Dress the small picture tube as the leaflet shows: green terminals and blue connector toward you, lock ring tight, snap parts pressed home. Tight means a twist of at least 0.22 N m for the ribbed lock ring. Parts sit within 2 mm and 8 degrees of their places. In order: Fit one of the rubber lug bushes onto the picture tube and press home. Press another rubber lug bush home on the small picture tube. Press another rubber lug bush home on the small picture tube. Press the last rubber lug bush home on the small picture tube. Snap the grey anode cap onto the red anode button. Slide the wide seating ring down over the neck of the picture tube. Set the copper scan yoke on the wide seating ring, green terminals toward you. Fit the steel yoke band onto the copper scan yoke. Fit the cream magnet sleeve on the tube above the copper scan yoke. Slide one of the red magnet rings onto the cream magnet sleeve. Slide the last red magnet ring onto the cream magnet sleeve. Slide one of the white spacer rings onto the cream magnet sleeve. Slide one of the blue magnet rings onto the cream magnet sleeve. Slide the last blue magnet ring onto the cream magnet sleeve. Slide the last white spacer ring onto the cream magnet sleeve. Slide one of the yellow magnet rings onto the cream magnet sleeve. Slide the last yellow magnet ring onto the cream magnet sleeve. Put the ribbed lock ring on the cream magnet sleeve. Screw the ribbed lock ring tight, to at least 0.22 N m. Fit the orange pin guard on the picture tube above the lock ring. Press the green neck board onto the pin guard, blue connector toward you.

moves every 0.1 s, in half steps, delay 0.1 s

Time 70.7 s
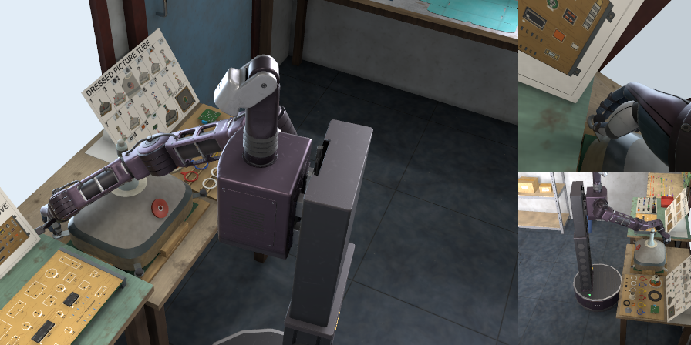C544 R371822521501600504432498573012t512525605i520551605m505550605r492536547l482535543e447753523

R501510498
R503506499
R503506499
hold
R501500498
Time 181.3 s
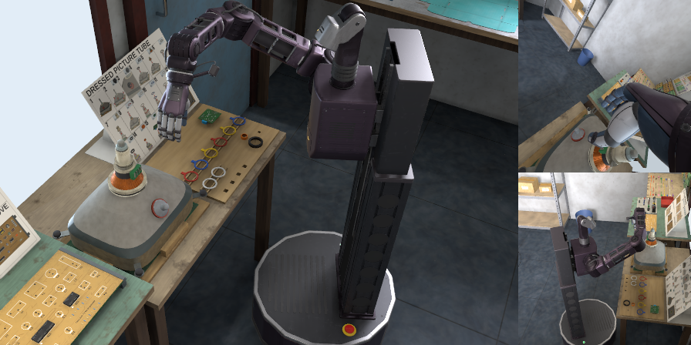C544 R459744539499600500478500402049t513509604i518570605m503570605r490570602l477573592e490714620

R501552538500486500500
R501570553500480500500
R501582562499476502500e490554561
R500592568499472502500
R501596571500472500500
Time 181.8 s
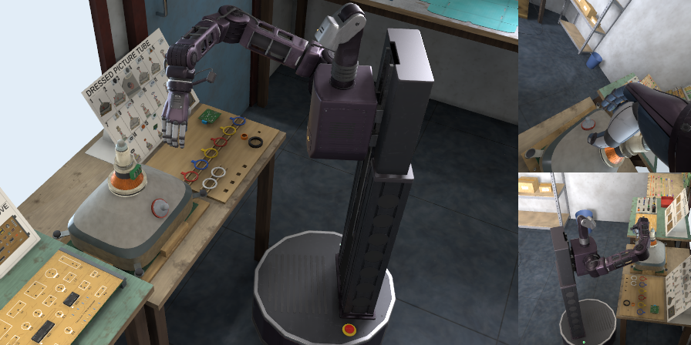C544 R459762552498600499494499400052t513507604i518571605m503572605r490572602l477574592e488726635

R500598570500472500500
R500598570500472500500
R500598568502470501500e509566548
R501598566502470501500
R501600566500470500500
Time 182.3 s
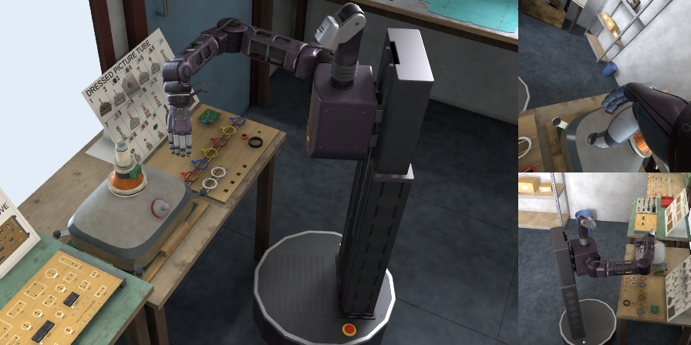C544 R459785569498600498519499402052t513507604i518571605m503572605r490572602l477574592e489744647

R501600566500472500500
R500602564499472502500
R501602562499470502500e515556520
R501602557499472502500e514552513
R501600553502472501500e508546501
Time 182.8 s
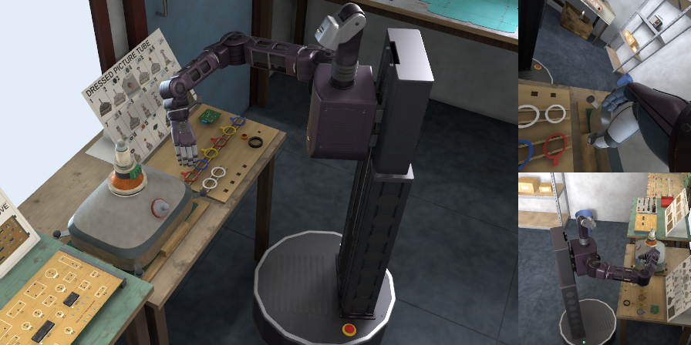C544 R459807583498600496539497408052t513507604i518571605m503572605r490572602l477574592e492757653

R501594542502476501500
R500580530500478500500
R501562518
R501544507501494503500
R502524501501498503500
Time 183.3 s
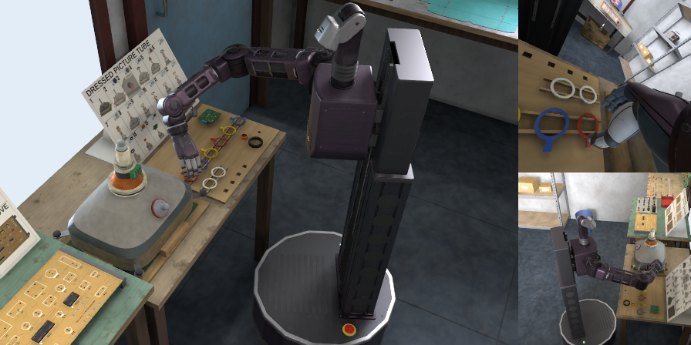C544 R459827591499600496554497416052t513507604i518571605m503572605r490572602l477574592e494768652

R503510499
hold
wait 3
R501496498
hold
hold
